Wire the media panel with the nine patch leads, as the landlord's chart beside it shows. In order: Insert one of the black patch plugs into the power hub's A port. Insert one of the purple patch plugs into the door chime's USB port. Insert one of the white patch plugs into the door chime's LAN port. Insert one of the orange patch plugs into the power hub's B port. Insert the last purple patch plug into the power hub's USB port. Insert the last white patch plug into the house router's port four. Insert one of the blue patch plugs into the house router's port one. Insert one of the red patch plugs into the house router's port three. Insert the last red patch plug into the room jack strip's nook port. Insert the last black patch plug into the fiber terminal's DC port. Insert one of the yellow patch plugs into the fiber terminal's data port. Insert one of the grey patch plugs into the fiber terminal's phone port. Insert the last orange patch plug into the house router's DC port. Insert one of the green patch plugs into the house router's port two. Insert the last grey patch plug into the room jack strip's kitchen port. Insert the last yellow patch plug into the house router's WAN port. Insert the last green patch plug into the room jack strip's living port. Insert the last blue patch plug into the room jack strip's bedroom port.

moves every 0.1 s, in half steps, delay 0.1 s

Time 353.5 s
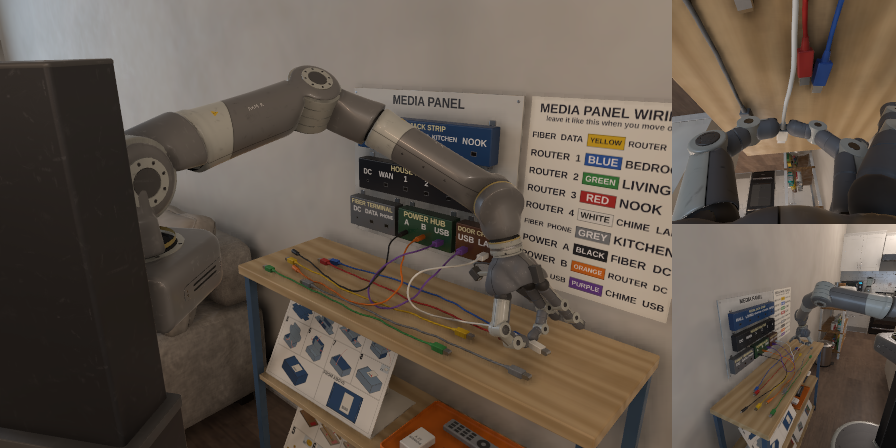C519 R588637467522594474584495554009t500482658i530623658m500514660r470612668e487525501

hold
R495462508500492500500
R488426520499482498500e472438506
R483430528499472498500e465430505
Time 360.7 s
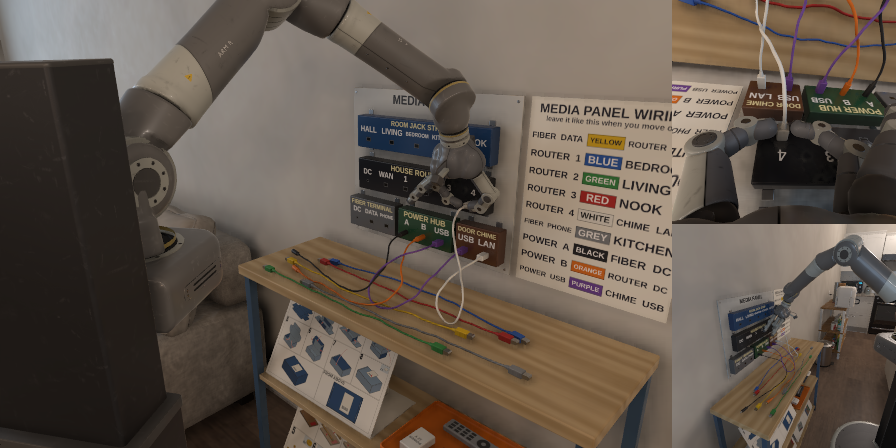C519 R571590534524592530427497568017t500479658i530626656m500519660r470618663e472479485

Rr500499500
R497494497t500501500i500499501r500505495
R483462485m500499500r500503497
R467434476500498500500r500506495e464450467
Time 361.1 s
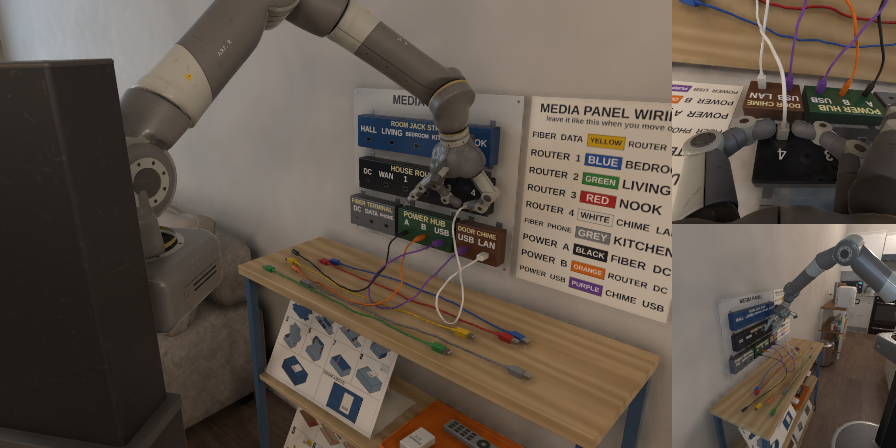C519 R571589533524593529427497568019t500478657i530625656m500520660r470621660e472479485

R450450487500486500500
R441490508499474503500
R444518528499466503500
R449528535499464503500
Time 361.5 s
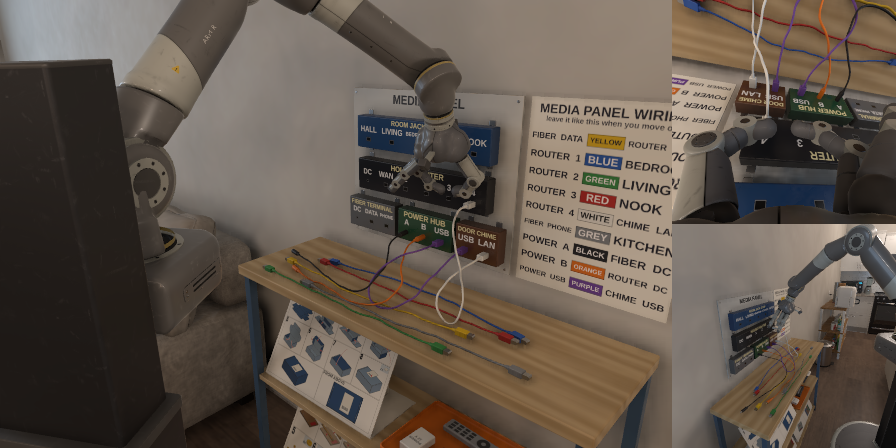C519 R559581532519593533418497557017t500479657i530625657m500519660r470625656e465470479

R450530537501464502500
R451532538501464502500
R451532540498464501500
R451530538498464501500
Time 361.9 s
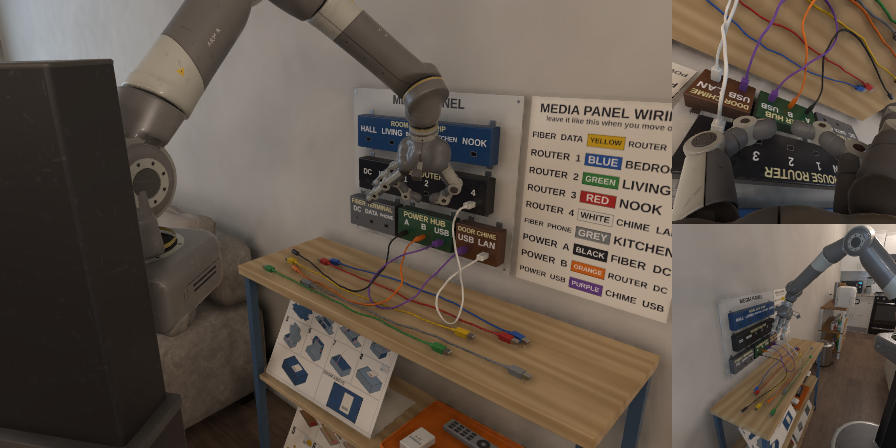C519 R548588541509593536406497533017t500479657i530625657m500519660r470625656e466471479

R451532538501464502500
R452530538501466502500
R452530538499466503500e514516509
R451532540498464501500
